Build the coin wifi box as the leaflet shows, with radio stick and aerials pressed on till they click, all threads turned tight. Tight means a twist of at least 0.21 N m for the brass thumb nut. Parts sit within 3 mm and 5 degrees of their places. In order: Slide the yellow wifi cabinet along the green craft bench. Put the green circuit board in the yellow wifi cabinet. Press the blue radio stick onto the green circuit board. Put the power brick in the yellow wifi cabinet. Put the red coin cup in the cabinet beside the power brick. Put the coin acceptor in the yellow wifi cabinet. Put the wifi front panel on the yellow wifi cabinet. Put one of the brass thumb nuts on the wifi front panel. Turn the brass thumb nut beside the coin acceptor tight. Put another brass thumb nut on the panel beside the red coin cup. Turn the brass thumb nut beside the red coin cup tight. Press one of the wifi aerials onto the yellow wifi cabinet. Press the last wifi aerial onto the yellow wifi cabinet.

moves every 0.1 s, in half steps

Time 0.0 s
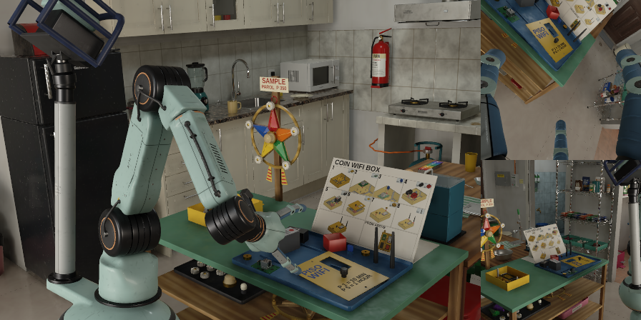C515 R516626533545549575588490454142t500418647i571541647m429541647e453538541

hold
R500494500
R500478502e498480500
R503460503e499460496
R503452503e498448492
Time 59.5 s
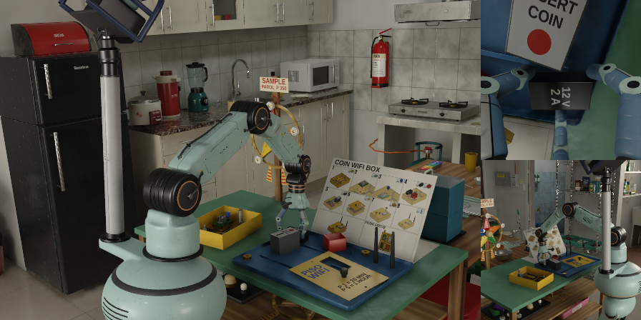C515 R541694701493599487455508589074t500455647i539522647m461522647e503577656

hold
Rt500505500i496498500
Rt500505500i496497500m505497500
Rt500505500i496497500m505497500
Rt500505500i495497500m505497500
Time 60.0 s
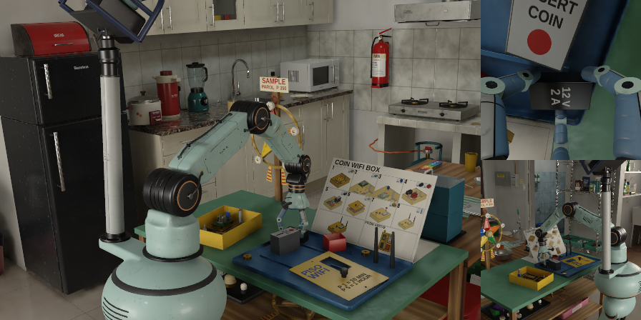C515 R541694701493599487455508589059t500463647i533519647m468519647e503577656

Rt500501500i495497500m501500500
Ri495498500
Ri494498499
Ri494498499
Ri494498499
Ri495498500
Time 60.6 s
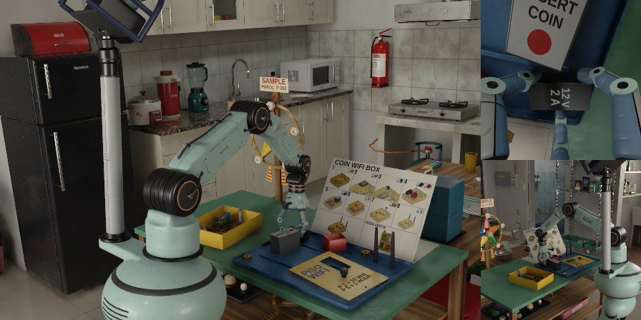C515 R541694701493599487455508589056t500463647i529516647m466519647e503577656

Rt500504499i496498499m506497498
Rt500508498i491496497m511494497
Rt500512497i486493494m517491495
Rm516491495
Rt500509497i486495495m518490494
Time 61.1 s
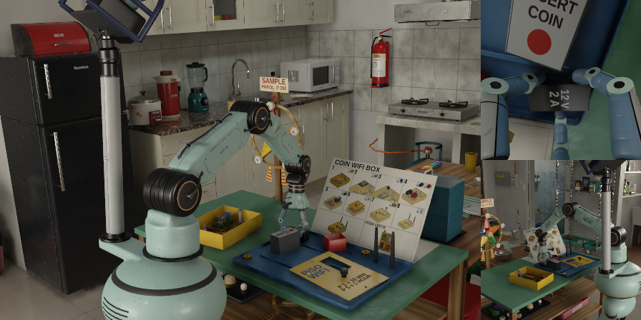C515 R541694701493599487455508589047t500470645i525510645m467519647e503577656

Rt500507498i488499497
hold
Ri489501497
Ri489502497
R500488500i488502497m517489494
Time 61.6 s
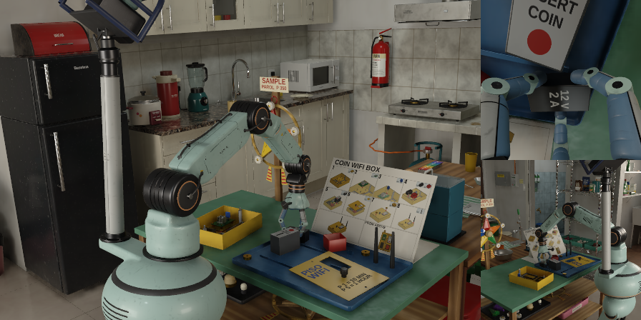C515 R541693701493599487455508589045t500471645i523509645m467519647e503577656

R500468500
R494444501502506500500
R483426504501518498500
R459422510501532496500i489502497
R432430519501540496500
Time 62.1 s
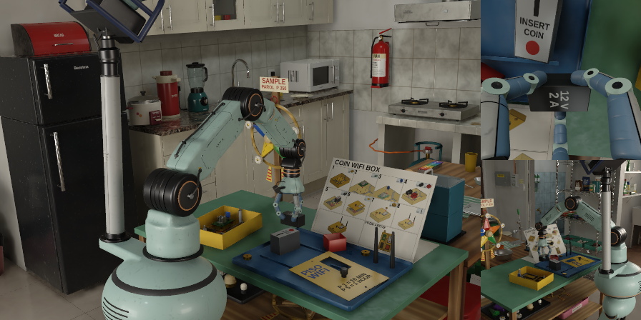C515 R535677703494599490471508595046t500471645i523510645m466518647e498566653

R413444523501544498500
R403460526501548498500i490497496m519491494
R401474526501550498500
R402484528501550498500
R400490529501550498500i489499497m518490495
